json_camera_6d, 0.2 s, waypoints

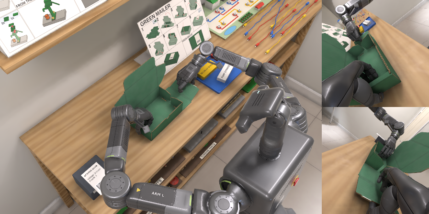R 118 -82 1536, -18 71 68, -68 41 -61, 30, tips 16 16 107, 16 78 108, 6 43 74, -10 40 66, -21 39 60. L -76 92 1394, -5 61 79, -62 60 -50, 42, tips 15 -19 125, 21 -76 125, 4 -75 125, -13 -75 122, -28 -78 109. Base. Camera 2018, 2 -59 -81
{"right": {"position": [0.118, -0.082, 1.536], "rotation": [0.713, 0.570, -0.409, -0.679, 0.412, -0.607], "gripper": 0.030, "thumb": [0.016, 0.016, 0.107], "index": [0.016, 0.078, 0.108], "middle": [0.006, 0.043, 0.074], "ring": [-0.010, 0.040, 0.066], "little": [-0.021, 0.039, 0.060]}, "left": {"position": [-0.076, 0.092, 1.394], "rotation": [0.783, 0.513, -0.353, -0.621, 0.602, -0.503], "gripper": 0.042, "thumb": [0.015, -0.019, 0.125], "index": [0.021, -0.076, 0.125], "middle": [0.004, -0.075, 0.125], "ring": [-0.013, -0.075, 0.122], "little": [-0.028, -0.078, 0.109]}, "base": [0.000, 0.000, 0.000]}

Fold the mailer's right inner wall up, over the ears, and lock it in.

{"right": {"position": [0.101, -0.075, 1.515], "rotation": [0.713, 0.570, -0.408, -0.639, 0.289, -0.713], "gripper": 0.033, "thumb": [0.015, 0.013, 0.109], "index": [0.015, 0.080, 0.110], "middle": [0.006, 0.043, 0.075], "ring": [-0.010, 0.040, 0.066], "little": [-0.021, 0.039, 0.060]}, "left": {"position": [-0.076, 0.101, 1.404], "rotation": [0.782, 0.512, -0.357, -0.621, 0.581, -0.526], "gripper": 0.043, "thumb": [0.015, -0.022, 0.124], "index": [0.020, -0.084, 0.126], "middle": [0.004, -0.075, 0.125], "ring": [-0.012, -0.076, 0.122], "little": [-0.028, -0.078, 0.109]}, "base": [0.000, 0.000, 0.000]}
